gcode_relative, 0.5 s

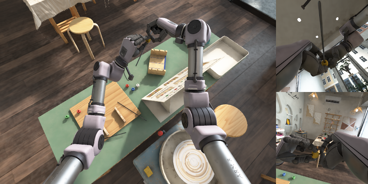R 724 -51 353, 9 66 -75, 76 44 48, 0, tips 15 40 108, 21 52 109, 5 44 67, -12 42 59, -27 39 54. L 697 -39 361, 64 -77 0, 0 1 -100, 9, tips 15 -27 124, 21 -59 126, 5 -45 65, -12 -42 58, -28 -39 52. Base. Head 0 65. Camera 221 0 806, 43 0 -90, 0 -100 0

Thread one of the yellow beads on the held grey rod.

T1 G91 G1 X0.0 Y0.0 Z0.0 A0.5 B0.8 C0.0 S0.0
T2 G91 G1 X0.8 Y1.2 Z-0.7 A0.0 B0.0 C0.0 S11.1
T2 M100 (thumb) -1.3 5.7 1.0
T2 M100 (index) 0.2 -6.8 1.7
T2 M100 (middle) 0.0 0.0 -1.9
T2 M100 (ring) 0.0 -0.3 -1.7
T2 M100 (little) 0.2 -1.1 -1.3
